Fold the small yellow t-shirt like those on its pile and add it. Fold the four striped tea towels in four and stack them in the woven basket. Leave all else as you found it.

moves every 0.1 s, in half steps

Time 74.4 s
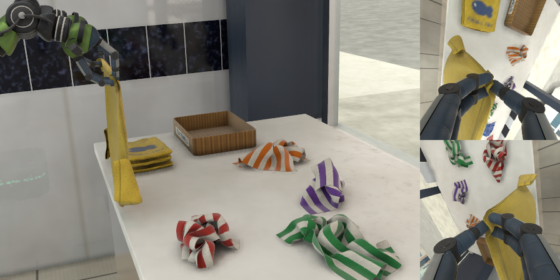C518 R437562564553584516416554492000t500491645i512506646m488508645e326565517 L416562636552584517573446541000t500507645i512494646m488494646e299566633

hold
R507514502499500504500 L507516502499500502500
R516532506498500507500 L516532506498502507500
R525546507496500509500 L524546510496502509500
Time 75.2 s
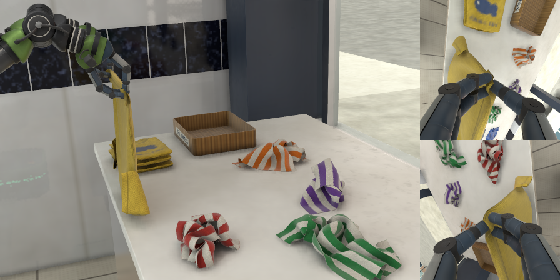C518 R443571566547587514413548491000t500491645i512506646m488508645e332566520 L422571638547587514577452542000t500507645i512494646m488494646e304567632

R546536514496500509500 L546536514498500509500
R546536514498500509500 L546536514498500509500
R546536514498500509500 L546534514496500509500
R546536514498500509500 L546534514496500507500
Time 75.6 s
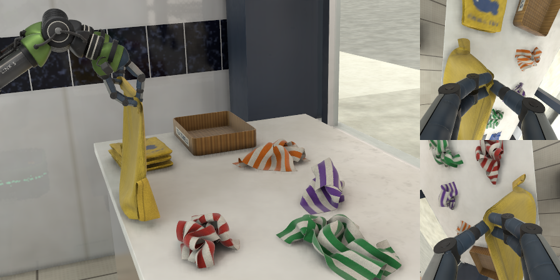C518 R451577569542590513410543491000t500491645i512506646m488508645e339567524 L429577640542590513580457542000t500507645i512494646m488494646e311567631

R544536515498500507500 L544536515498500507500
R543536513498500507500 L544536515498500507500
R543536513498500507500 L544536515498500507500
R545536512 L544536515
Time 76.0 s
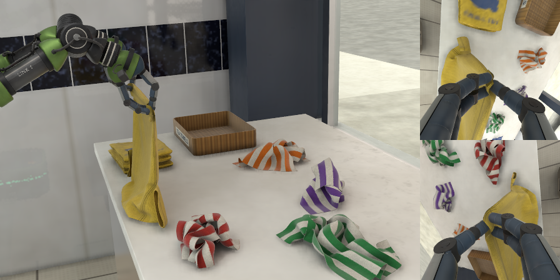C518 R458583571538592512409539490000t500491645i512506646m488508645e346567528 L436583642538592512581461543000t500507645i512494646m488494646e319566631

R546536514497500505500 L546536514499500504500
R546536514497500505500 L544538515499500504500
R544536515498500507500 L546536514498500507500
R544536515 L544536515
